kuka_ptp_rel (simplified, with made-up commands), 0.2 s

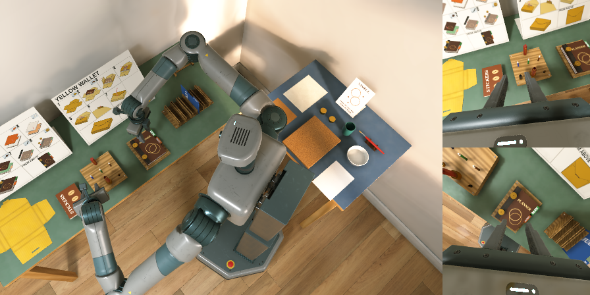R joints 101 15 -104 102 -81 77 71, 553 3 175, 0 0 -100, 24 -97 0, 50. L joints 23 54 -9 130 -120 85 16, 579 337 186, 58 -27 -77, -42 -91 0, 44. Torso joints 695. Base. Camera -71 398 1628, 19 -34 -92, -84 -54 3

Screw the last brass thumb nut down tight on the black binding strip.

END
